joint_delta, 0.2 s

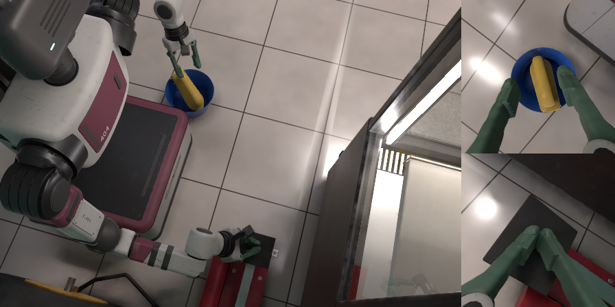R joints 6 5 77 -155 42 -29, 496 -131 156, 66 23 -72, 34 -94 0, 0. L joints -54 69 118 -105 33 -40, 160 327 244, 29 -28 -92, -63 -78 5, 48. Torso joints 189. Camera 451 -321 1379, -7 34 -94, 96 27 2

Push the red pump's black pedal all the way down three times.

R480536607521564533501 L501500500499501502500
